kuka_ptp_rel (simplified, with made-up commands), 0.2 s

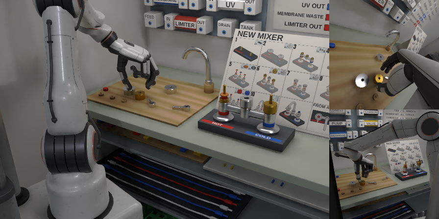R joints -50 12 104 -67 80 81, 512 315 69, 4 -3 -100, 82 -57 5, 49, tips 21 31 177, 33 102 178, 9 102 178, -14 57 94, -31 55 85. Torso joints 387. Base. Camera -274 -738 587, 59 68 -43, 74 -67 -4

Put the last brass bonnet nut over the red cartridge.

PTP_REL {A1 0.02, A2 0.36, A3 0.56, A4 0.03, A5 -0.84, A6 0.98}
